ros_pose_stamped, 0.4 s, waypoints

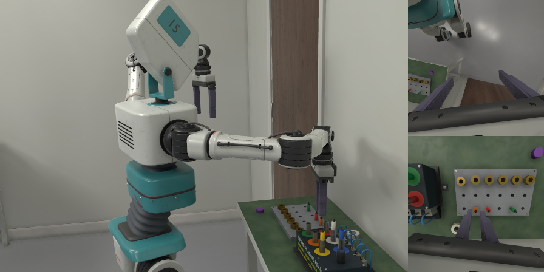R 493 -316 71, 0 0 -100, 50 87 0, 22. L 360 255 343, 0 0 -100, 0 100 0, 128. Base. Camera -417 -1294 652, 43 87 -23, 89 -45 -5
right_pose: {position: {x: 0.4935, y: -0.3160, z: 0.0711}, orientation: {x: -0.259, y: -0.966, z: 0.000, w: 0.000}}
right_gripper: {position: 0.0222}
left_pose: {position: {x: 0.3597, y: 0.2548, z: 0.3434}, orientation: {x: -0.001, y: 1.000, z: 0.000, w: 0.001}}
left_gripper: {position: 0.1280}
base: {forward: 0.0000, left: 0.0000, turn_left: 0.000}

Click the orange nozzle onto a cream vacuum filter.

right_pose: {position: {x: 0.4925, y: -0.3165, z: 0.0302}, orientation: {x: -0.259, y: -0.966, z: 0.000, w: -0.001}}
left_pose: {position: {x: 0.3597, y: 0.2549, z: 0.3433}, orientation: {x: -0.001, y: 1.000, z: 0.000, w: 0.000}}
base: {forward: -0.0001, left: 0.0000, turn_left: 0.000}
